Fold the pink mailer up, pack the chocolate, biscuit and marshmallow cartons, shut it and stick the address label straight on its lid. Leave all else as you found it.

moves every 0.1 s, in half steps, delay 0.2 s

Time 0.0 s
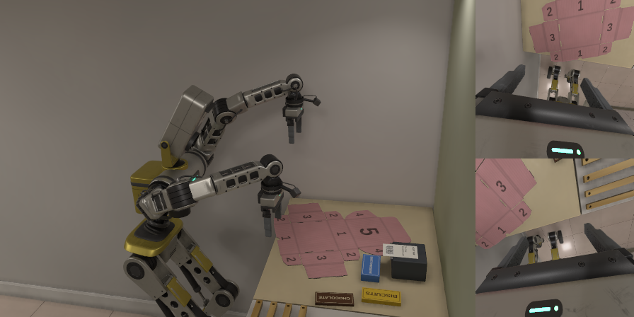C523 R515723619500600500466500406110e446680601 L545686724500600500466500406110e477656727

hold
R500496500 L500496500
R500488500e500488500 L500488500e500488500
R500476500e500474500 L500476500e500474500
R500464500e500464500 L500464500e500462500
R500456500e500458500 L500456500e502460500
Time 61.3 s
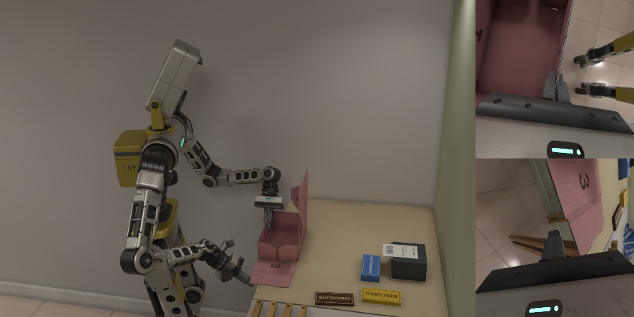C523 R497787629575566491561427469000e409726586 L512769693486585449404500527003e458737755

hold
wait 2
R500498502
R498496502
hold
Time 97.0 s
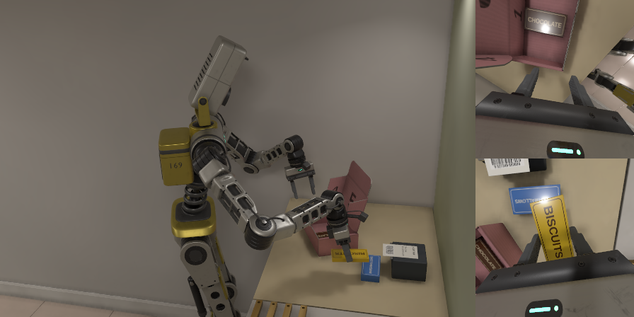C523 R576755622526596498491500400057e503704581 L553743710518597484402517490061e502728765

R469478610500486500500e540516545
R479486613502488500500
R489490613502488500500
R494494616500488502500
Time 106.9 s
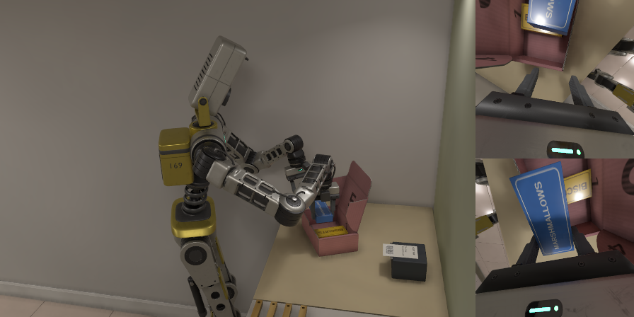C523 R564747674500600499599500510060e529701612 L553743710519597485402517490061e502728765

R534568503
R528570480
R518566479
R507558489
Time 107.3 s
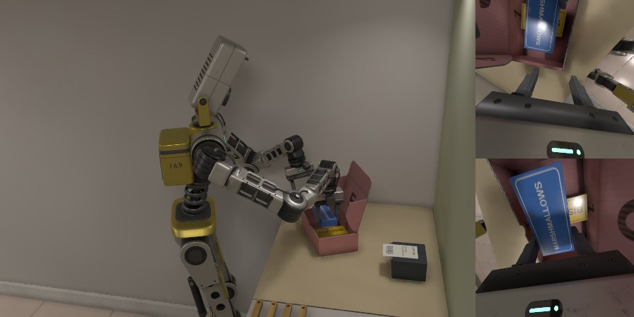C523 R571760677500600500599500513060e529705618 L553743710519597484402517490061e502728765

R502540498
R500522500
R500508500
hold
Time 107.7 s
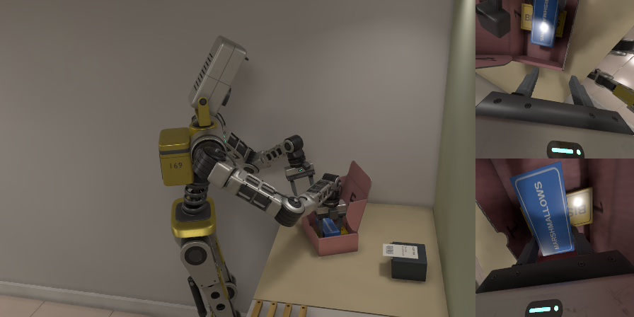C523 R571769676500600500599500513060e528709619 L553743710519597484402517490061e502728765

hold
R500500500500498500518 L510480495502500496505e520482502
R500498500 L525454486505498492500e544460502
R500484500500500500500 L542426477509496489500e572428500
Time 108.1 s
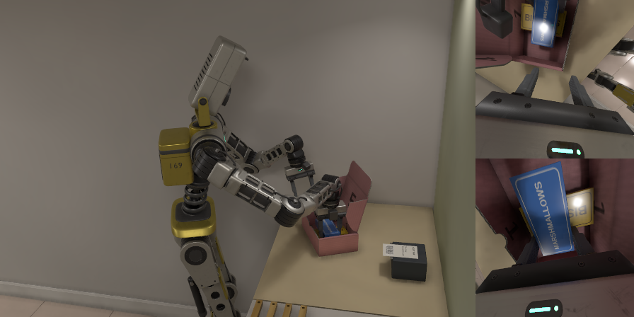C523 R571769676500600500599500514072e528709619 L554742709520597485402518490061e503726765

R498466498 L552406472511496485500e586398499
R495440494 L565398469511494483500e587376495
R485420485502500500527 L573402470511494483500e575366488
R463424467510500501500 L585414469511496483500e558372477
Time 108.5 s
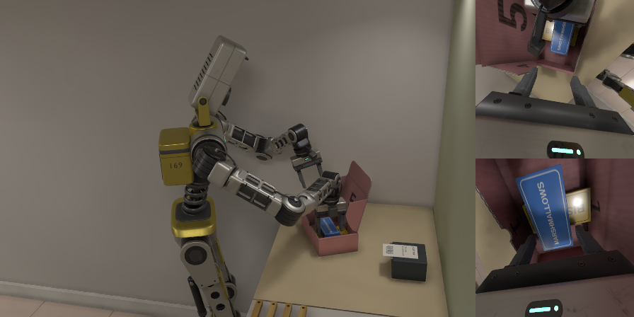C523 R571762675500600500599500514078e528706617 L565724704530595493405529488066e520706764

R442440449522500504500 L597428470509496483500e540400457
R443472435538500507500 L609442471509496485500
R468496429549500508500 L611454473509496485500
R525516440549500508500 L590468477507498489500
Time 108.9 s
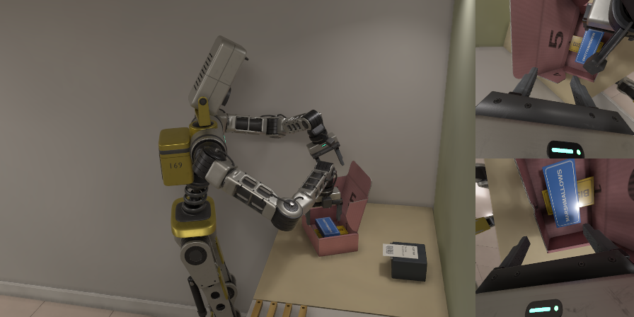C523 R561749666498599516599500514105e521704598 L585708698541591502409541488066e530683755

R576524456542500505500 L561480485505500490500
R582522475532500505500 L535492495
R559516485520500502500 L512498499500500498500
R531508493510500501500
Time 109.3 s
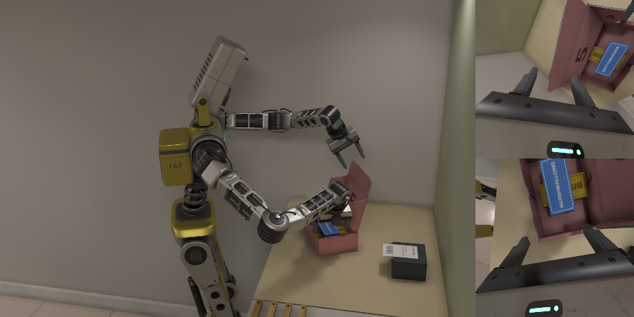C523 R570753656494590544599500514105e513705591 L599703694546589507412547488066e531676746

hold
L500502500
hold
R500502498
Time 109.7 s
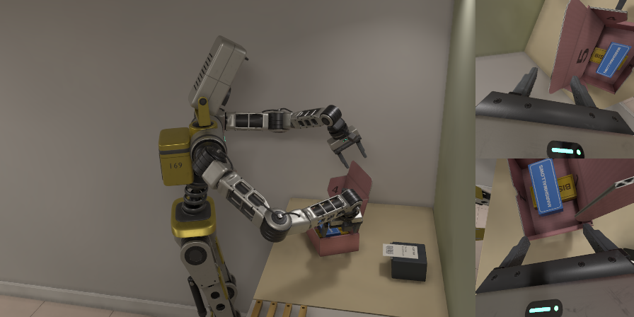C523 R576754655493586550599500514105e516706594 L599702694546588507412547488066e531676744

hold
R504506500500498500500 L502504500
R508512503 L508514503
R510522503498496500500 L516526503500498500500
R508530501 L522538506500496500500
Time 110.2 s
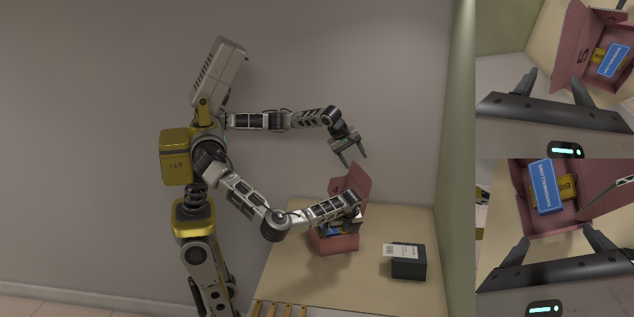C523 R576755654493586550599500514105e516707595 L600703694546588507412547488066e531677744

R504530500 L522540506
R502524500 L516532505
R500522498 L510520503500498500489
R500524498 L504514500
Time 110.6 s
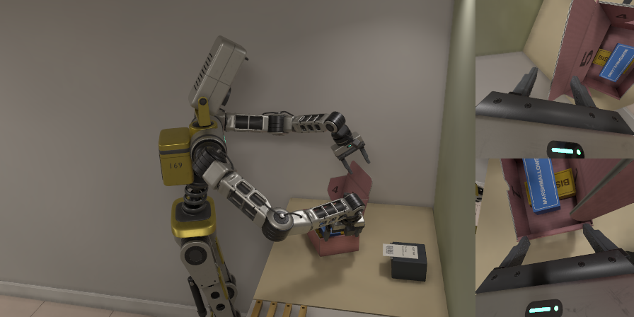C523 R578759655492587549599500516105e517708597 L603710695546588507413547487066e531679743

L498512498500500500476
L494514500
L494516500500500500481
L492516497
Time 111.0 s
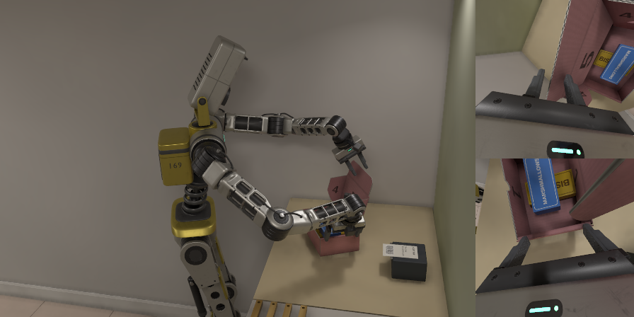C523 R578759655491586550599500516105e517708598 L603713695546588507413547486032e531681743

L492522497500500502493
L494526498500500502493
L500516500
L502512500500500502495
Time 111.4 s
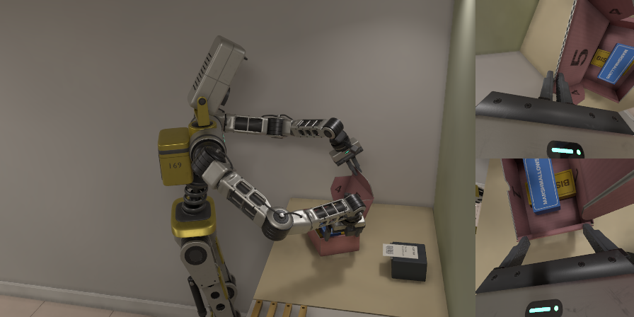C523 R578759655492586550599500516105e517708598 L601715695547588507413547486006e530683745

L506514500500500500500
L514516501501500492500
L524528504503500486500
L534540505504500480500
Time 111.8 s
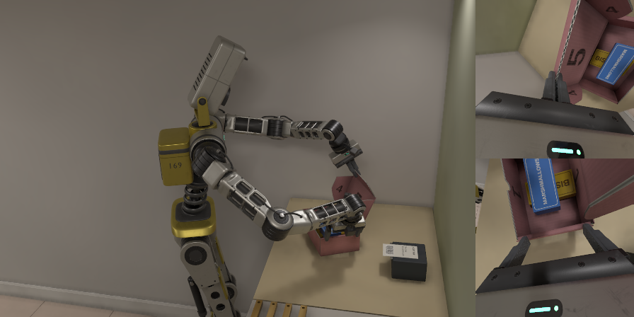C523 R578759655492586551599500516105e517708598 L601717695547588507413548486002e530684745

L538550505504500476500
L538556507504498476500
L532556507504498472500
L524556504507500464500
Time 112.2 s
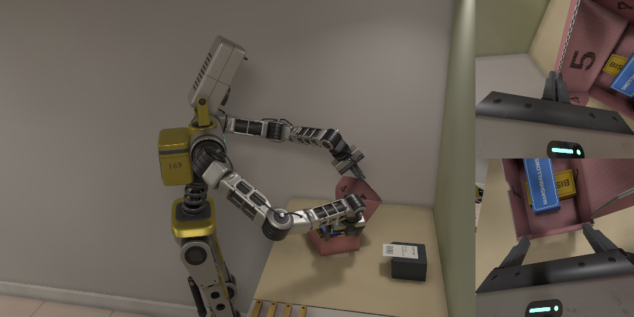C523 R578759655492586550599500516105e517708598 L608723696562578510423563488002e529690746

L516548501507500462500
L508538499504500470500e492526505
L504524498503500484500
L500514498
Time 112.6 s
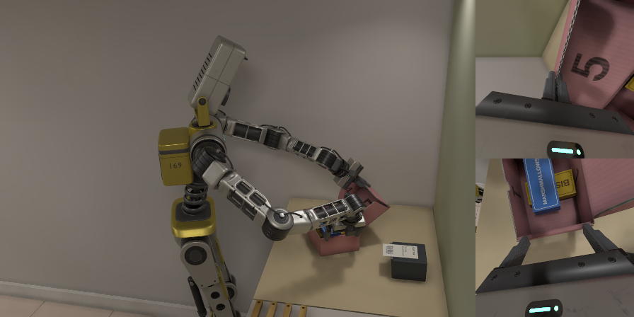C523 R578759655491586550599500516105e517708598 L613733697580558513442581490002e527697748

L500510498500500500500
L500508498
hold
L500506498500500504540
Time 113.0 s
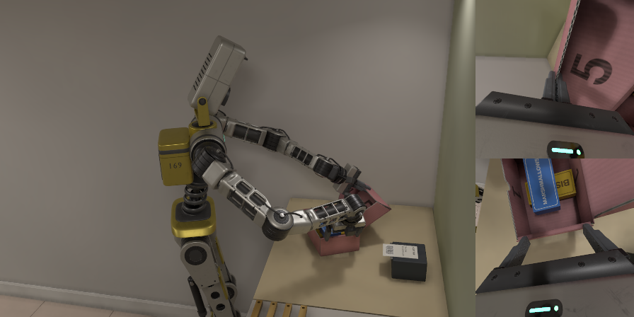C523 R578759655492586550599500516105e517708598 L613734697583553513447585491002e526698749

L494498498499500510540
L486482497497500518540
L476464496496500530540
L466452495495500540540
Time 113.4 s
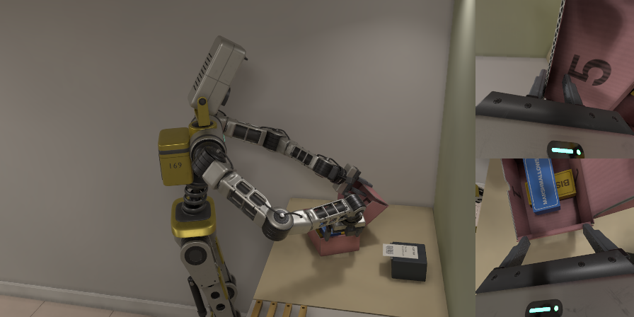C523 R578759655491586550599500516105e517708598 L612733697581557513444582491056e527696749

L460442493492500546523
L459444491492500548500
L476484494492500546500
L498534496492500544500
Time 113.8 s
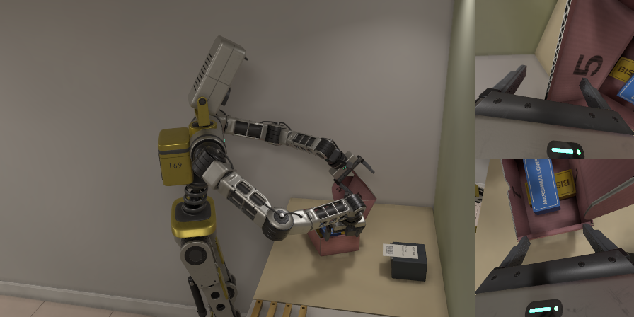C523 R578759655492586550599500516105e517708598 L605724696564576510425565488105e529690749

L502572498495500542500
L492580497495500538500
L464550493496500530497
L435508491496500520496
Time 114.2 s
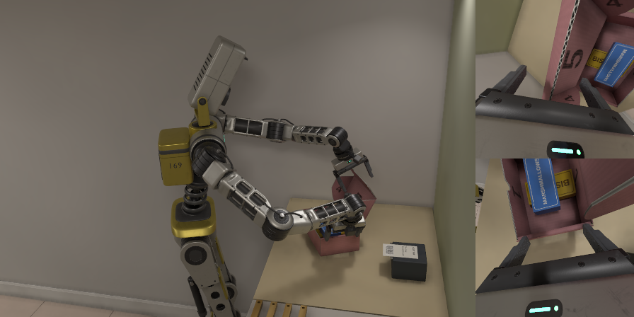C523 R578759655492586550599500516105e517708598 L601730695533594505407533485105e529686738

L419482487497500516500
L413476487499498516495
L411482487499500516500e498516528
L411492487498500520500e496516522
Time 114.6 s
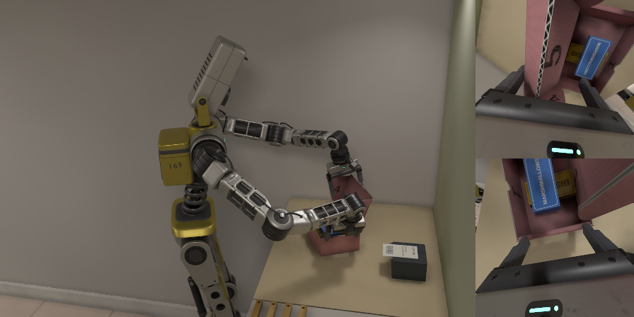C523 R578759655492586550599500516105e517708598 L589732693519598502403520485101e529690742

L411506487496500524500e497514518
L411518485496500530500e497510518
L419532485495500534500e499504516
L429540488495500536500e499504512
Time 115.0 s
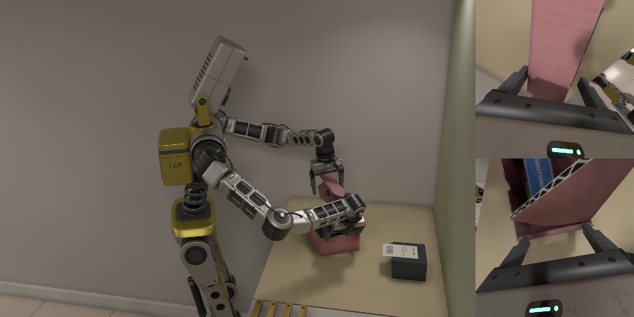C523 R578759655491586550599500516105e517708598 L567730690503600500401503484096e528694749

L449538492496500530500e499502508
L466532493496500520487e500500506
L488520497499500510500e502494502
L504512500500500500468
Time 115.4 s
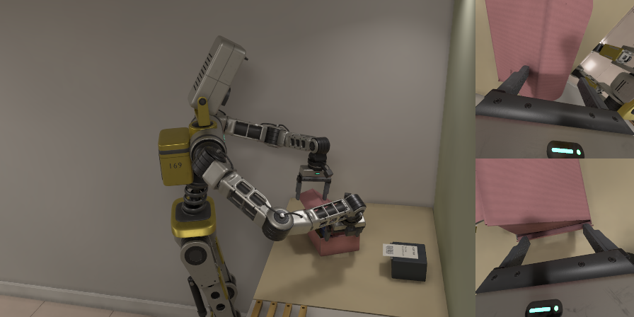C523 R578759655491586550599500516105e517708598 L554737688483598497403483485096e528694750

L518510501503500488500
L524512502504500478496
L524514504505500464500
L518514503508498454495
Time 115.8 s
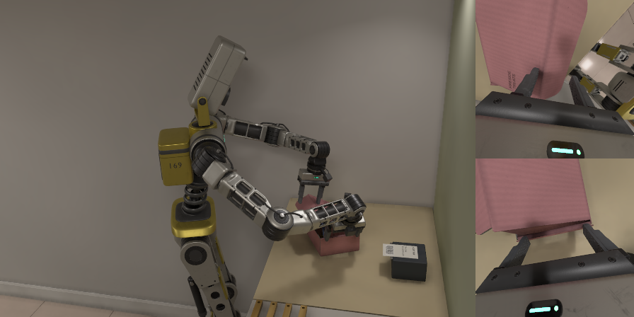C523 R578759655491586550599500516105e517708598 L554740687485599498402485485058e528693752

L512514503510498449500
L512514501510500447496
L512512501508500449500
L512510501508500449496
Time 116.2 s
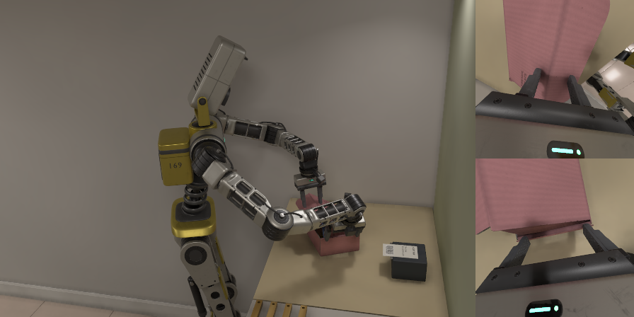C523 R578759655491586550599500516105e518708598 L557742688515599503402515484053e527694755

L514510501508500449500
L516510501508500449496
L516508501508500447500
L518506501510500447500
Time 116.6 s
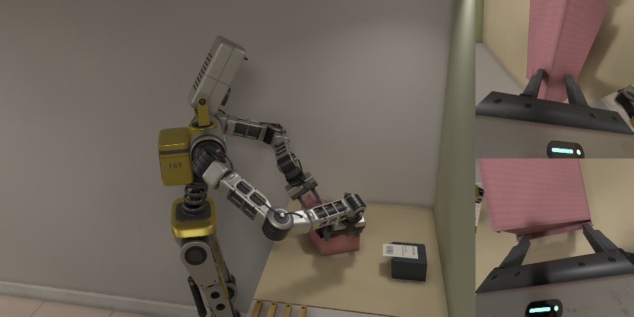C523 R578759655492586550599500516105e518708598 L559744688555583509418556486041e527695755

L516504501508500456500
L512504501504500470494
L510504503503500484500
L508502503502500494500
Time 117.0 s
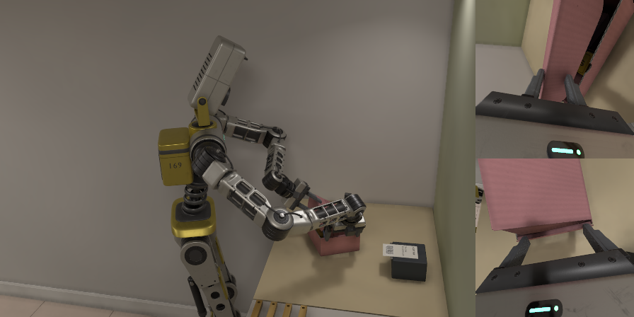C523 R578759655492586550599500515105e517708598 L561745689580558513443581490035e526697751

hold
hold
L502512500502500498500
L498520500
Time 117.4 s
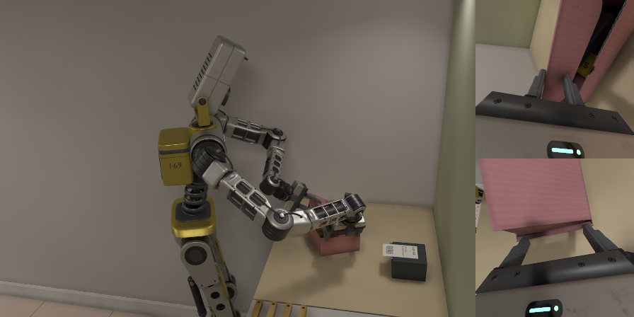C523 R578759655492586550599500515105e517708598 L562745689583554513447584491035e526698751

L490532499499500514500e498506502
L486538499495500532500e499502512
L488534499494500550500
L492524499491498559511
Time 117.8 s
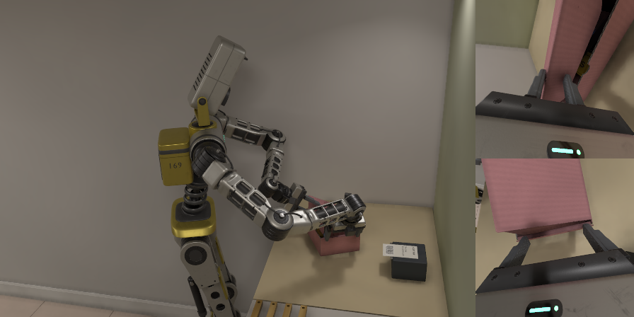C523 R578759655492586551599500515105e517708598 L559749688580559512442581491036e526699751

L490520499491498561500
L482522497491500559514
L482530497492502549500
L484536497493500538500
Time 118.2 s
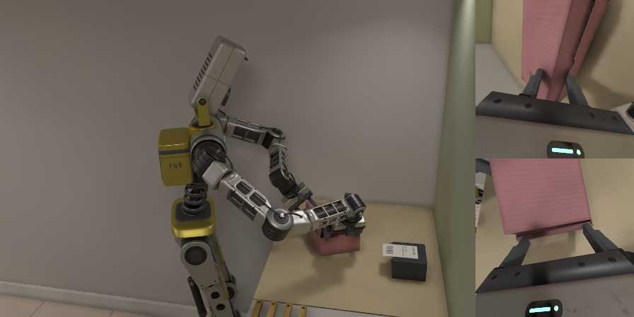C523 R578759655492586551599500515105e517708597 L557754688550586508415550486055e525699755

L490532497496500524500
L496524498499500514500
L500514498500500506500
hold
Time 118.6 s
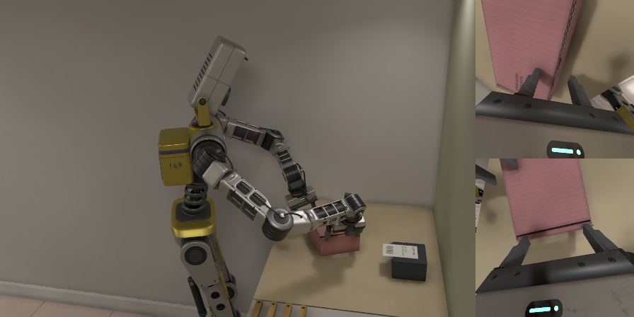C523 R578759655492586550599500515105e517708598 L554760688527596504405528485055e524702756

hold
R496510496 L500488498
R497494494496500498460 L500472500500500502460
R505474486495504488460e490482473 L513454511500500506460
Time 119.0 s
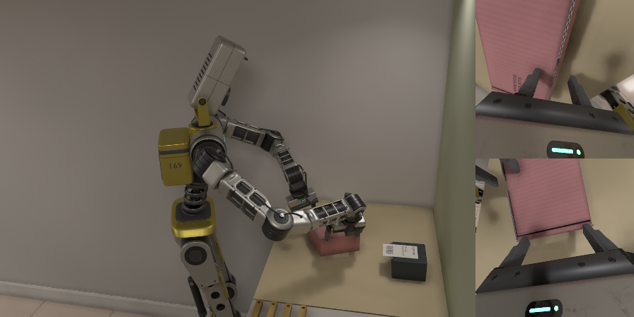C523 R578759655492586550599500516105e517708597 L553760687526597504405526485055e524701756

R514456481494508475460 L528448522499500512460
R522468476491512465470 L547464536497500516478
R528490472487516459500 L563484543496500520500
R530502472488518455500 L570494548496500522500
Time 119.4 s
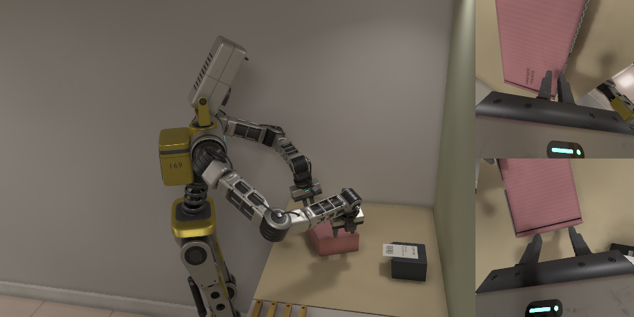C523 R581753651508588546598485510035e513704590 L559751692518598503403519485000e526696759

R528506472488518453500 L568496546496500522500
R528506472488518453500 L553498537497500518500
R530506472488518455500 L536498525499500512500
R531506470488518455500 L519498514
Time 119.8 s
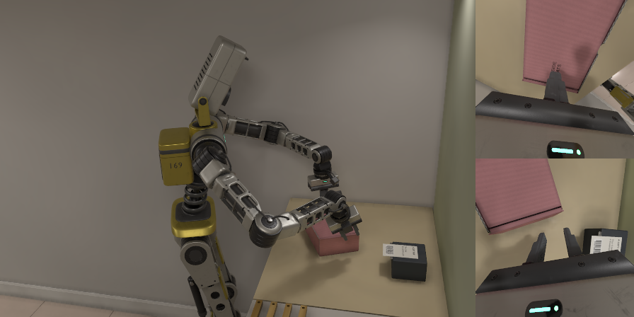C523 R586754646540585536590457502035e507705585 L572750701504600500401504484000e527694759

R531506470488518453500
R530504472488518453500 L500500500500500500500
R530504472488518453500
R533504471486518453500
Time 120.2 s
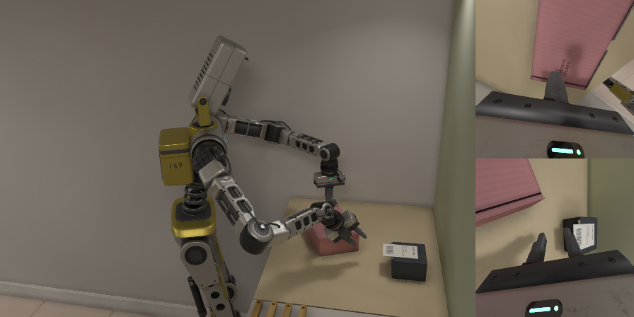C523 R594755639573565520567426495035e498710582 L575749703500600500401500485000e527693757

R531504470486518451500
R531504470488518451500
R528504472488518455500e455584579
R522504478489516463500e461574585
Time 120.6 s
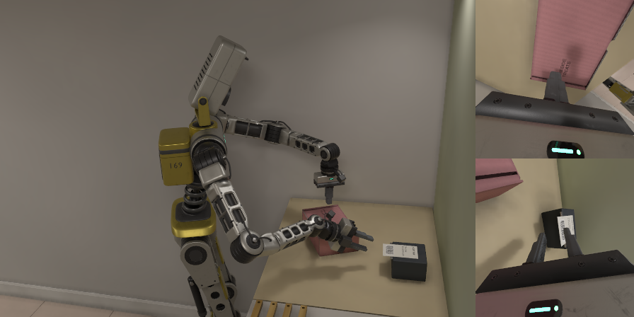C523 R599756634591541506541409496035e492720588 L575749703500600500401500484000e527693757

R513506483492512475500e472552570
R509502491495506488500
R504500496
R500498498498502498500
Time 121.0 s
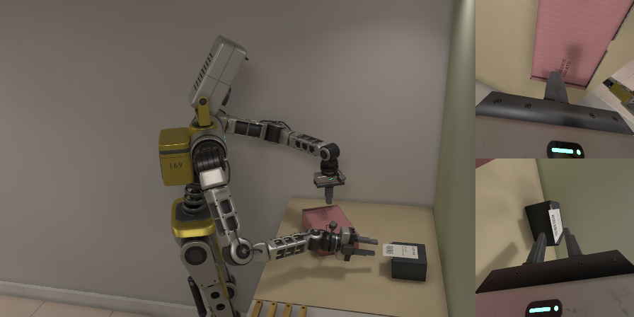C523 R604757630598518495518402499035e484735604 L575750703500600500401500484000e527693757

R500500500
hold
hold
R508500499
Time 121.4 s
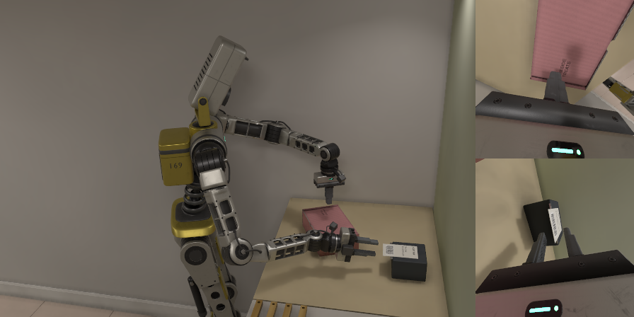C523 R604757630598517494517401499035e484736605 L575750703500600500401500484000e527693757

R520502498
R532504499
R540506499
R536506499
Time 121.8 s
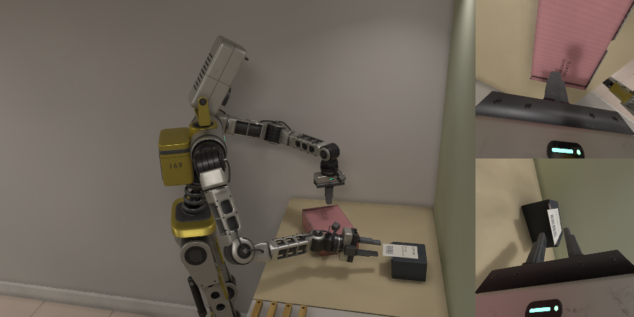C523 R608757629598517494517401499035e487736607 L575750703500600500401500484000e527693757

R524504498
R512502499
hold
hold
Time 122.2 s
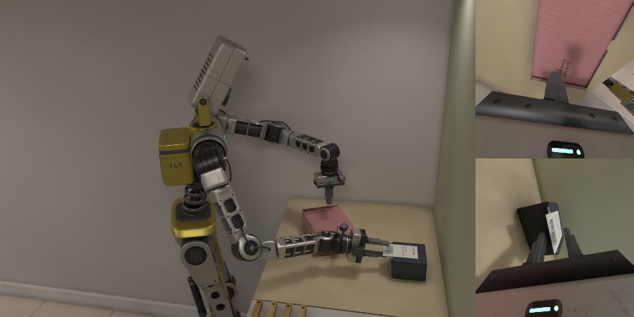C523 R613758629598517494517401499035e492735610 L575750703500600500401500484000e527693757

R498500500500498500465
hold
hold
hold
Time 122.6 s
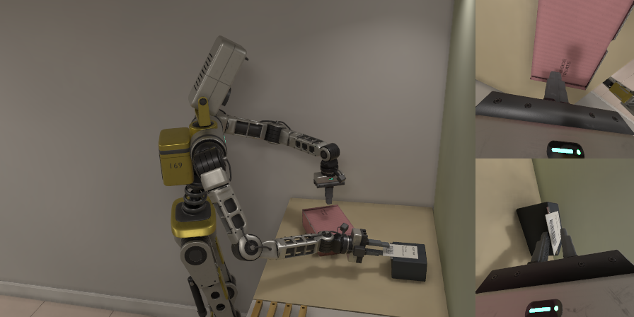C523 R613758629598517495517401500007e492735610 L575750703500600500401500484000e527693757

R500500500
R500494500
R500482500
R492466501
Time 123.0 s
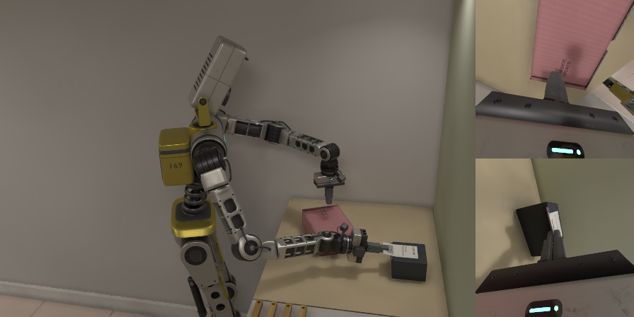C523 R613757629598517495517401498000e492735609 L575750703500600500401500484000e527693757

R482456504 L500500500
R473450508
R471450510
R477458506
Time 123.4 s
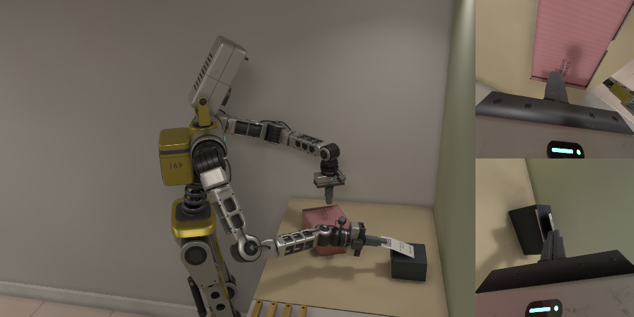C523 R610748630598517495517401499000e491732603 L575750703500600500401500484000e527693757

R486470503
R492486501
R498496502
hold
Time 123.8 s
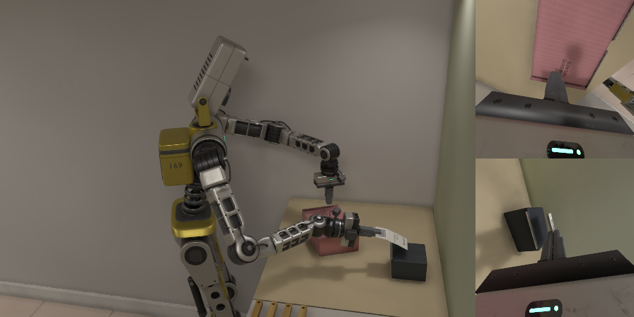C523 R606742631598517495517402500000e489730598 L575750703500600500401500484000e527693757

hold
R487500517500496500500
R469500538500492500500
R451500562500486502500
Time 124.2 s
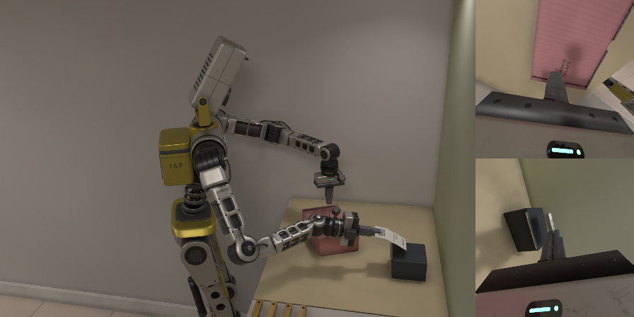C523 R605742632598517496517401500000e489731598 L575750703500600500401500484000e527693757

R437500579500482502500
R431500587500480502500
R430502591500480502500
R430502591500480502500
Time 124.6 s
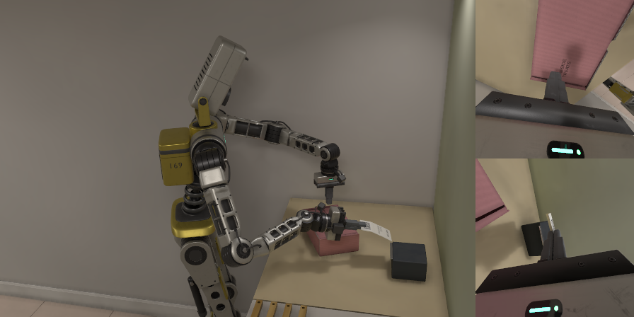C523 R594742646598519506518402502000e484732598 L575750703500600500401500484000e527693757

R430500589500480500500e479508506
R430500589500478500500
R430502589500478502500
R433504585500480502500
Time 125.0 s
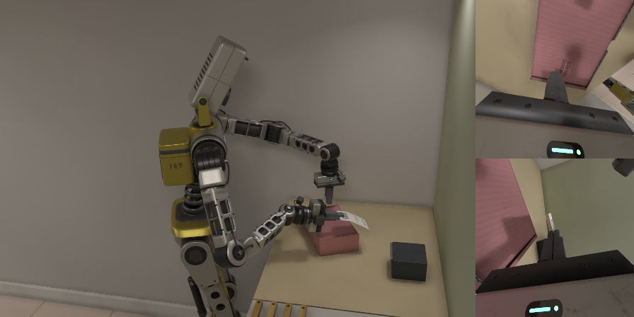C523 R577742667595520523519402505000e478734600 L575750703500600500401500484000e527693757

R440510575500482502500
R460526545
R481536516502496500500 L500500498498500500500
R490538503 L505502486494500498500
